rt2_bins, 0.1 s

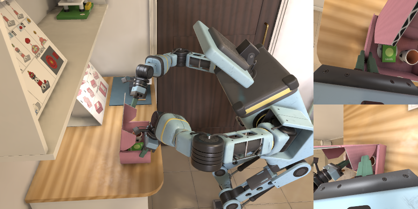R 635 -103 148, 35 60 -72, 26 -80 -54, 0. L 588 110 62, 42 0 -91, -1 -100 0, 9. Base. Camera 572 924 915, -5 -81 -58, -100 6 0

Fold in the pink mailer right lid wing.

0 132 134 129 117 121 121 255 128 128 128 128 128 128 241 128 128 128
